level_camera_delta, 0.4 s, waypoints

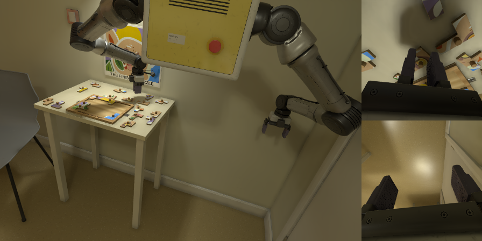R 565 533 947, 0 100 0, 98 0 -21, 94. L -192 518 1225, 0 100 0, 42 0 -91, 22. Base. Camera 1340, 7 49 87, 99 -14 0

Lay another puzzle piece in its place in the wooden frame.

R500500500500500500500 L561515538500463500500 B500500499
